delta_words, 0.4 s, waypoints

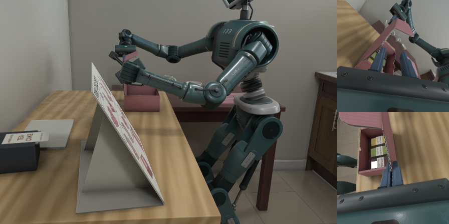R -208 235 1633, 10 64 -76, -99 1 -12, 2. L -146 208 1305, -9 12 99, 82 -56 14, 34. Base. Camera 405, 1 28 96, 100 -3 0

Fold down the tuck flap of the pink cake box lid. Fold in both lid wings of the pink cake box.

R right 0 tipaway 0 close 2 L left 10 up 8 near 14 tipnear 26 cw 9 tipleft 20 B500500500
